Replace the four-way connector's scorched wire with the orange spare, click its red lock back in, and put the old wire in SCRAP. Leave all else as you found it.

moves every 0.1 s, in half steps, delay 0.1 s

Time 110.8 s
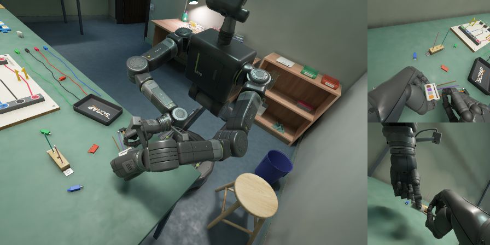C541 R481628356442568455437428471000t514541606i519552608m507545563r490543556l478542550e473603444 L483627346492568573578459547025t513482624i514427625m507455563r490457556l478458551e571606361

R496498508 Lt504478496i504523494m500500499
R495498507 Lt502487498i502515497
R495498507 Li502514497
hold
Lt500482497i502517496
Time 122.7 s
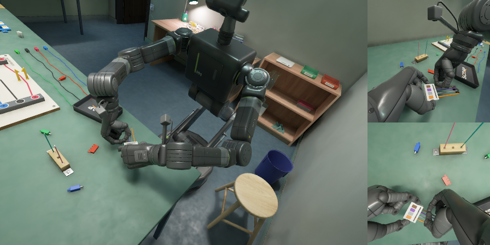C541 R480631365576565503437575479000t517540606i519552608m506545563r490543555l478542551e465593448 L485627356477568569593494537025t511482624i514427625m507455562r490457556l478458550e584621364

Lt506468491i506533489
Rt504519486 Lt507469491i503532489
R505496496
R505494493496500498500t506517488i504484488 L498500514500502500500t510466489i496535486
R507494492492498499500t505515490i503486490r500500501 L497502515t512464488i498537485
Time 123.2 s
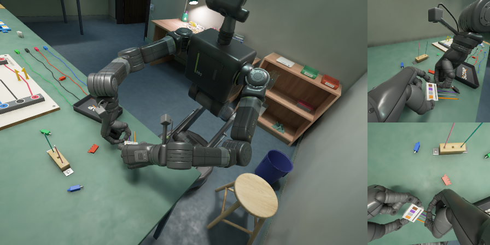C541 R479632365576565503437575479000t516540606i519551608m506545563r490543555l478542551e465593448 L485626356477568569593494537024t508480624i523428626m507455562r490457556l478458550e584621364

R507494489488496497500t505512492i503489492m500500501r500499502l500500501 L496502518
R507494489486496496500t505509495i502491495m500499502l501499502 L495502519t513464489i500536486
R507494492489498496500t505506497i501494497m500499503r500499502l501499502 Lt510466490i505532489
R508494494493498498500m500499504r500499503l501499502 L496504518t506469491i505528491
Lt503472493i500526492
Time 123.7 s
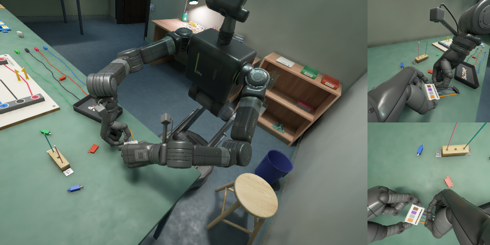C541 R480632364577563500439574473000t516540606i519552608m506544565r490542558l479541553e464595450 L485626356476568569593494537026t516482624i518428626m507455562r490457556l478458550e584621364

R505494496t504507496i502492494l500500502 Lt505469491i498530490
Rt504508495
Rt503509495i502491494 Lt504471492i504527492
Ri502490493 Lt503472493
Rt503510494l500500499 Li503526492
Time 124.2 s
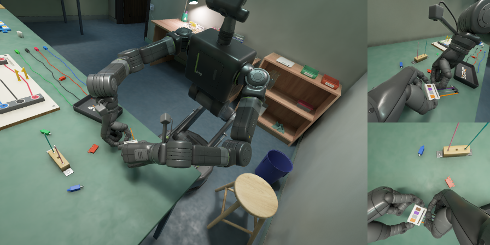C541 R480632364577563500439574472000t518540606i519552608m506544567r490542560l478541555e464595450 L484627357477568569593494537026t516482624i516428626m507455562r490457556l478458550e584622364

Rt503507496i502492495 Lt502473493i504525493
Rt501503499i501497499l501500500 L498498507t502474493
R503496500t500499500i500501500l500500501 L499498506
R501498502t500498500 L498498504t501473493
Rt500497500i499502500 L501498502t501471492i503527492
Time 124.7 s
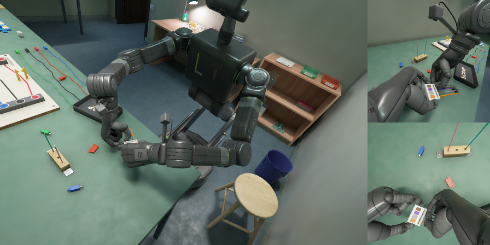C541 R480632363577563500439574472000t517540607i519552609m506544567r490542560l479541555e464595449 L484627357477568569593494537026t516482624i515428625m507455562r490457556l478458550e584621364

Rt500497500i499503500 Lt500478495i502521495
R501498504t500495500i499507500m500500501r500500501 Lt500486498i502513498r500499499
R499498506499500498500t500497500m500499503r500499503l500500502 L501496502498502504500
R498498507498498497500t501499500i500503500m500499504r500498503 L501498502496502508500t500487498
R498498507r500499503 L501498502494502515500
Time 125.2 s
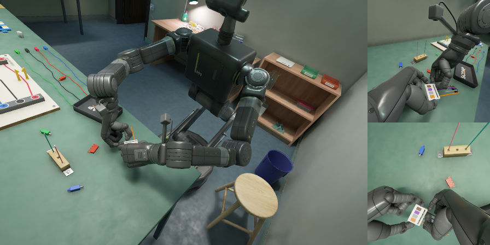C541 R480632364578563500440574471002t517534606i518559608m506543569r490541561l478541556e464596450 L485627357477568569593495536027t515483624i515427626m507455562r490456555l478458550e584622364

R497498510496496495500m500500502l500500501 L502500503492504519500t500485498i502515497
R499500511496496495500m500500502r500500502l501498502 L504500502490506523500
R497500512495496494500r500500502 L505502503490506526500t500484497i502516496l500500501
R497500512496496495500m500501502l501500501 L502500503488506527500i502517496
R497500512496496495500l500500501 L502502503491506525500t501483497
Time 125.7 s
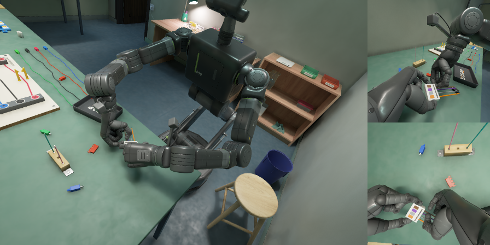C541 R480632365580560500443576467001t518535606i518559608m506543573r490540565l479539559e463598452 L485627357468568566594512532026t513483624i515427626m507455562r490456555l478458550e587626367

R499500508 L502500503494504518500t502482496
R498500507498500497500 L502500503494502512500t502481496i502517496
hold
Li502518496
hold
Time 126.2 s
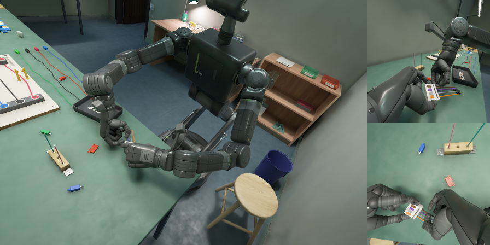C541 R479632367582558500446576465002t518535606i518559608m506544574r490540566l478539560e461599454 L485628357461567563592527528026t513483624i515427626m507455562r490456555l478458551e589630369

hold
R505498503498502501500
R507500505497506502500
R508502507494508502500e488508517
R507502505494508502500
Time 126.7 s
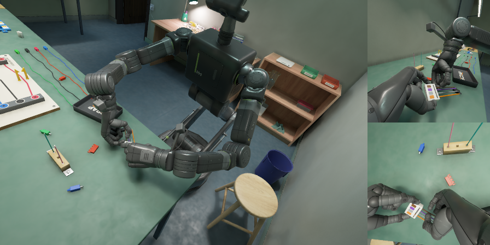C541 R480633367581559496444575465002t518535606i518559608m506544574r490540566l478539560e460601456 L485628357461567563592527528026t513483624i515427626m507455562r490456555l478458551e589630370

R504500505
hold
R500498503500502500500
hold
hold
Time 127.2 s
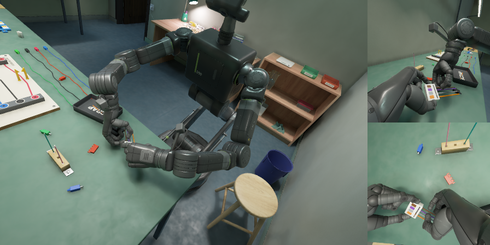C541 R480633367580559493443574466002t518535606i518559608m506544574r490540566l478539560e459601457 L485628357461567563592527528026t513483624i515427626m507455562r490456555l478458551e589630370

Lt501482497
Rt499504500i500494500
hold
Ri501494499
Rt500502500i501496499
Rt500497500i500499499
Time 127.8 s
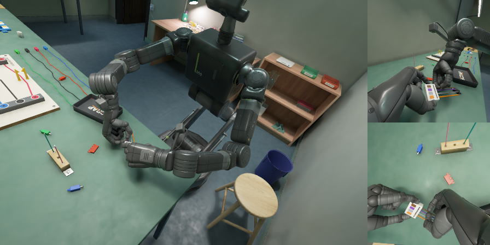C541 R480633367580559493443574466000t517538606i519554608m507544574r490540566l478539560e459601458 L485628357461567563592527528026t512483624i515427626m507455562r490456555l478458551e589630370

Rt501505496i501493495m500500498r500500499l501500499
Rt502514491i503486490m500500497r500500497l501500497
Rt503519487i504483487m500500497
Rt503516489i504485490m500500497r500500497l501500497
Rt503517489i504484489m500500497r500500497l501500497
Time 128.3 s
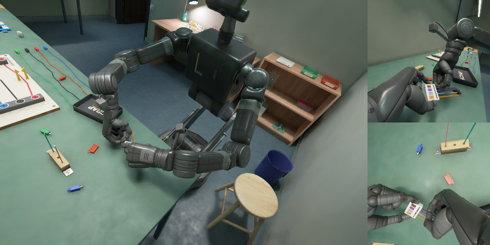C541 R480633367580559493443574466000t518540605i519551606m507544571r490540564l479539557e459601458 L485628357461567563592527528026t512483624i515427626m507455562r490456555l478458551e589630370

Rm500500497r500500497
Rm500500497r500500497l500500498
hold
Rt503518488m500500497r499501498l500501498
hold
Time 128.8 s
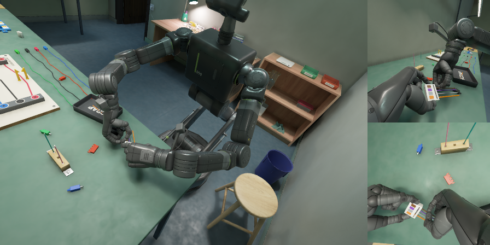C541 R480633367580559493443574466000t518539605i519550607m507544567r491540559l479539554e459601458 L485628357461567563592527528026t512483624i515428626m507455562r490456555l478458551e589630370

R503496500
R503496498m500501498r500501499l500501499
R502496493
R502494493 Lt504478495i503520495
R502494493r500501499l500501499 Lt504475494i503524493
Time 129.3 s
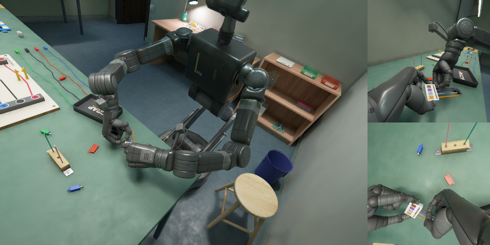C541 R480633366580559494443574466000t517540605i519550607m507545564r490541558l479541552e459601457 L485628357461567563592527528026t511483624i515428626m507455562r490456555l478458551e589630369

R503494495 Lt505471493i504527492
R503494495 Lt505469491i504530490
Lt506466490i505533489
Lt507465489i506534488
Lt507466490i506533488
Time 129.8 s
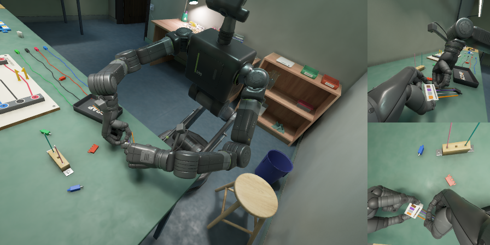C541 R480633365580559494443574466000t517540605i519551607m507545563r490542557l478542551e460600456 L485627356460567562592528529025t510482624i514428625m507455562r490456555l478458551e589630369

Lt507468491i506531490
Lt506471492i505529491
Rt504518487r499501499 Lt506473493i500528491
R503494498t503515489i503487491 Lt507471493i501529491
R503494495 L497502512t507472493i503528492
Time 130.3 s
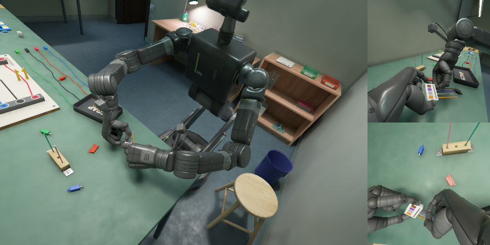C541 R480633365580559494443574466000t517540605i519551607m507545563r490542556l478542551e460600456 L485627356460567562592528529025t510482624i515428626m507455562r490456555l478458551e589630369

R507494492 L496502514t506473493i504526492
R507492489 L495502517
R510490490t504517488i503486490m500500501r500500501l500499501 Lt506475494i504525493
R510490490 L496504518t506473494
Rt504515490i503487492 Lt507470492i505527492
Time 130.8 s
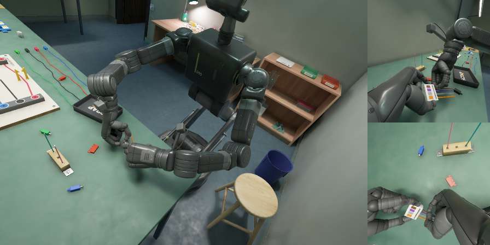C541 R480633365580559494442575466000t516540605i519551607m507545563r489542556l478542551e461600455 L485627356460567562592528529026t511483624i514428625m507455562r490456555l478458551e589630369

Rt504512492i502489494 Lt507469492
Rt504509494i502492496m500500501r500500501l501500501 L494504518
Rt504506496i501495498m500499502 Lt508467491i504529490
Rt504503497i500498499m500499503r500499502l501499502 Li504530490
Rt504502498i500499500m499499504r500499503l501499503 Lt508466491
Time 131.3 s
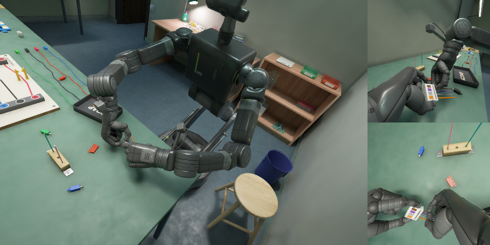C541 R480633364580559493442574467000t515540606i519551607m507544565r490542558l478541553e461600454 L485627356460567562592528529026t511483624i516428625m507455562r490456555l478458551e589630369

Rt503503498i500497499r500499503 L496502511501502502500t508464490i502532489
Rt502504498 Lt508463489i500533488
Rt502505497i501496498 Lt508464489i501532488
Rt502506497i501495498 Lt508465490
R503498500 Lt512461487i496535485
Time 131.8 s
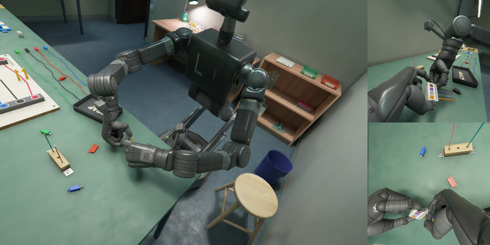C541 R481632363580559493442574466000t517539605i519552608m506543569r490541561l479540555e461599454 L485628357460567563592528528025t510483624i518429626m507455562r490456555l478458551e589630370

R502498503t502507497i501494497 L499498506t509463488i505531489
R504498505 L500498503t505467491i504526492
R503500508t502508496i501492496r500500499 L498496501t503470492i504524493
R502500509 L500496500t501473493i503522494
R502502509t502509495i502491495m500501499l500500499 Lt500475494i503520494
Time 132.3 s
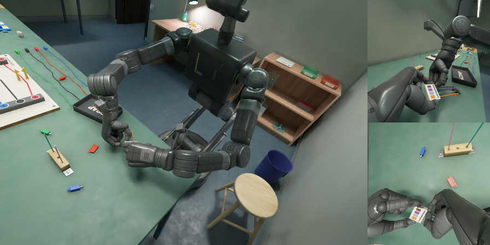C541 R481632364580559493443574466000t518539605i519552608m506543569r490541561l479540555e461600454 L485628358461567563592528528026t517484624i514429625m507455562r490456555l478458551e589630370

L500496497t500476495i503519495
Rt502511494i502491495 Lt500477495
hold
Rt501512493i502490494m500500499r500501499 Lt501474494i503520494
Lt502470493i504524493
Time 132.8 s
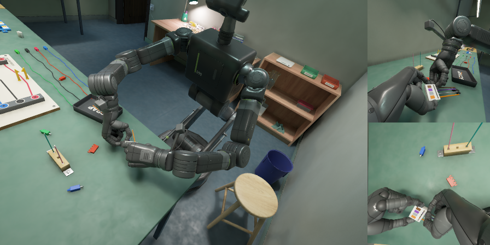C541 R481632364580559493443574466000t519539606i519551608m506544568r490541560l478540555e461600455 L485628358461567563592528527027t515484624i515429626m507455562r490456555l478458551e589630370

Rt502513492i503488493l500501499 Lt502469492i504526492
Lt503468491i504527491
Rt501510493i502490494r500500499 Lt503467491i503528491
R501500504t501504498i501497498
Rt500499500i500501500r500500501l500499501 Lt504466491i503529490
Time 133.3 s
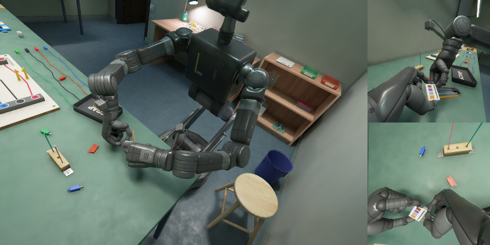C541 R481632364580559493443574466000t519539606i519551608m506544567r490542559l478541554e461600455 L485628357461567563592528527026t514483624i516429626m507455562r490456555l478458551e589630370

R501500502i500502500r500500501 Lt504468492i504528491
R500498500t500498500i500502500 L500494500t504470492i503527491
Rt500497500i500503500 Li501526492
Rt500494500i499506500m500500501r500500501 Lt504478496i500519495
R497496505t499496500i499506500m500500504r500500502l501500502 Lt503486498i501511498
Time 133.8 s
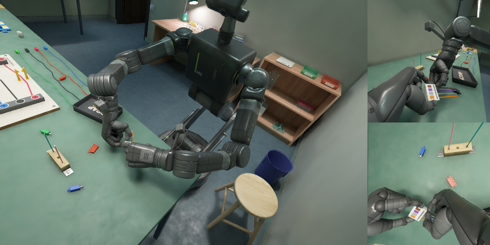C541 R481632364580559493443574466000t519537606i519554608m506544567r490542560l478540555e461600454 L485628357461567563592528528026t513483624i516428626m507455562r490456555l478458551e589630370

R489492509t499499500i499504500m500500506 Lt502487498i501511498
R483488514m500500505r500500502l500500503 Li501511498
R480488516r500500502l500500502 Lt501485497i501513497
R483490514t500500501m500500502r500500502 Lt501483497i502515497
R489492509r500500502l501500501 Lt501482497i502516496
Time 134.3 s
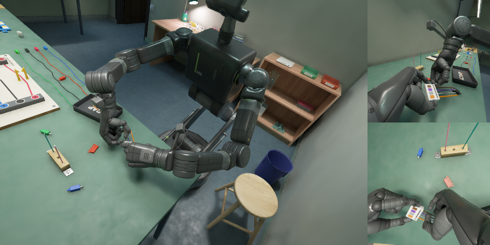C541 R478631366580559493443574466002t518535606i518560608m506544573r490542563l478540558e460599456 L485628357460567563592528528027t514483624i515427626m507455562r490456555l478458551e589630370

R497494505 Lt501481497i502517496
Rr500499501l500500501 Li502518496
Rt499500500r500499501l500499501
Lt501481496
Rr500499501
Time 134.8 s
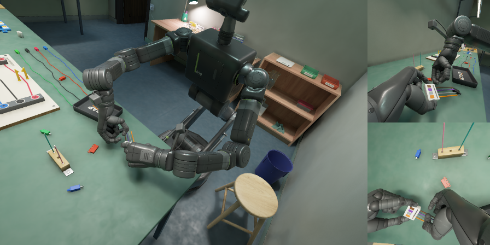C541 R476630367580559493443574466002t518534607i518560608m506544574r490541565l478539559e459599457 L485628357460567563592528528026t514483624i515427626m507455562r490456555l478458551e589630370

hold
hold
R492490506500498503500t500494500i499506500 Lt501482497i502517496
R483482508501496504500t499488500i498511500
R471472512502492509500t499485501i498515500
R466468514501488514500t498490500 L500498500500500497500
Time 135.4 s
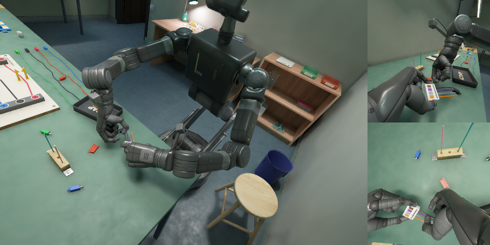C541 R475629367580560494442574465011t517529607i517565608m506544574r490540566l478539560e458598457 L485628357460567563592528528026t513482624i515427626m507455562r490456555l478458551e589630370

R467474510502484522500t499494500 L498498494501498494500
R472482504503480526500 L496500488504496492500
R482494496504476530500 L492502483504494489500
R487500493503474533500 L490504477506494485500
R490504490503474533500 L487504474506492482500
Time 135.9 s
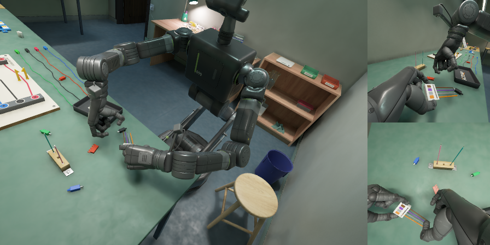C541 R467625369568573507435563458027t516518607i516576608m506544574r490540566l478539560e459590454 L484628355462567564592523531026t513483624i515427626m507455562r490456555l478458551e587628369

R490504490503474533500 L488504471507492479500
R491502492503474533500 L487506474507492479500
R491504492503472533500 L489506476505492481500
R491504492503472533500 L491508479505492483500
R491504492503474533500 L494508482504494486500
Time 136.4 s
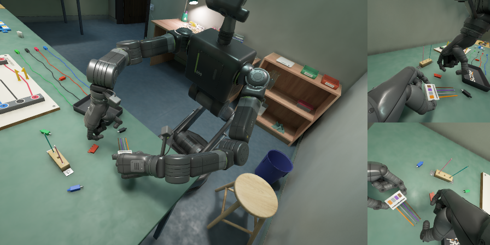C541 R464627367542588522431546444027t516518607i516576608m506544574r490540566l478539560e463585449 L481630348469569565593506537026t513483624i515427626m507455562r490456555l478458551e581622365

R492504493503474533500 L496510488
R491504495502474534500 L498512497500498497500
R489506493502472534500e505490493 L498514501
R489506493503474533500 L500514503
R491506495502474532500 L500514503
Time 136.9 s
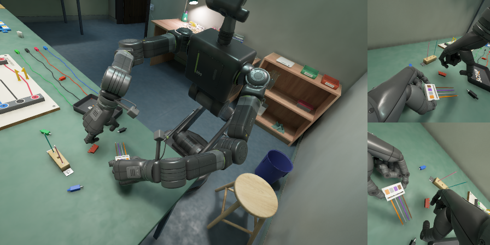C541 R460629364509595530435528429027t516518607i516576608m506544574r490540566l478539560e465583447 L480634345472569566592499540026t513483624i515427626m507455562r490456555l478458551e579620365

R491506495502474532500 L500514503
R491508495503474533500 L500514503
R491508495503474533500 L501514502
R491508495503474533500 L501512502
R489508496503474533500 L502510503
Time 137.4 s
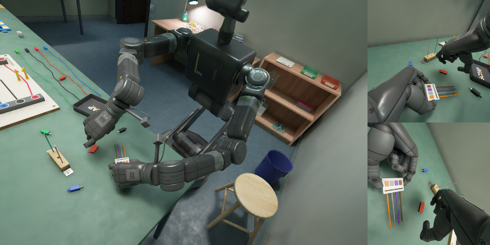C541 R456631362475592531447514417027t516518607i516576608m506544574r490540566l478539560e466583446 L480638345472570566592499540026t513483624i515427626m507455562r490456555l478458551e579621366

R490508497503474533500 L501508504
R490508497503472533500 L500506503
R490510497503472533500
R492512496502474532500 L500500503
R493518498504476530500e498502504
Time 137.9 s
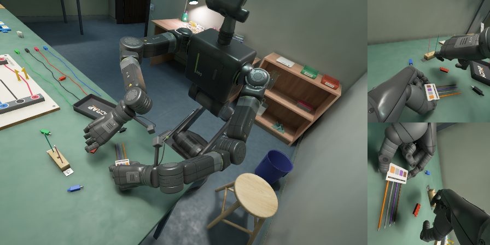C541 R452633360444579524465504407027t516518607i516576608m506544574r490540566l478539560e464583447 L480640345472569566592499540026t513483624i515427626m507455562r490456555l478458551e579622366

R494522499504478528500
R497520502502482522500
R501516504501488514500
R501508504499494508500
hold
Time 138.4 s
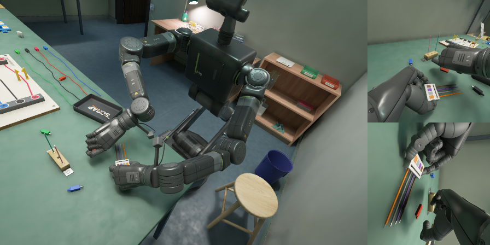C541 R451638360426565515480500402027t516518607i516576608m506544574r490540566l478539560e464585448 L480641345472570566592499540026t513483624i515427626m507455562r490456555l478458551e579622366

hold
hold
Lt500491499i501509499
L500498503t501500500i500501500
Lt500501500i500499500
Lt500501500i500499500
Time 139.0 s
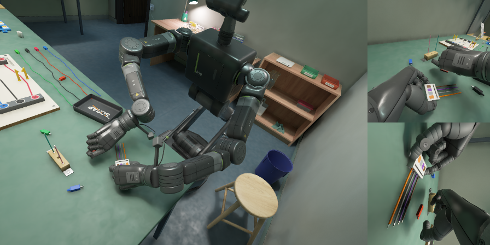C541 R451638360425564514481500402027t516518607i516576608m506544574r490540566l478539560e464585448 L480641345472570566592499540028t513484624i515426626m507455562r490456555l478458551e579622366

Lt500502500i500498500
Lt500502500i500497500
Lt501507500i500491500m500501504r500502504l501501503
Lt501505500i500492499m500501506r500501504l500501503
L501498502t502503500m500500506r500502506l501502506
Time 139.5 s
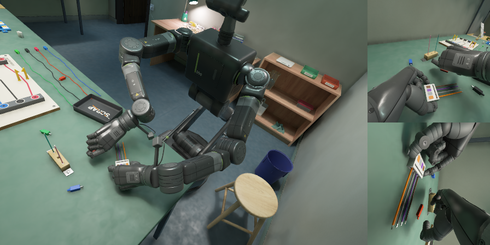C541 R451638360425564514481500402027t516518607i516576608m506544574r490540566l478539560e464585448 L480641345472570566592499540036t513489624i515419626m507456564r490458558l478459552e579622366

Li500499500m500500506r500500504l500500503
Lm500500505r500500503l500500503
Lm500501505r500500502l500500502
Lt500499500r500500502
hold
Lr500501501l501500501
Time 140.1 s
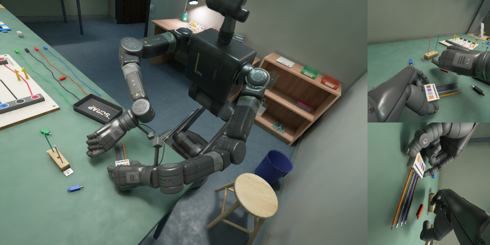C541 R451638360425564514481500402027t516518607i516576608m506544574r490540566l478539560e464585448 L480641345472570566592499540038t515490624i515417626m507457574r490458564l478460558e579622366

Lr500501501
L500494503
L501490502r500501501l500501501
L502484499
L503478498
L504472492502502499500
L506468488503502498500
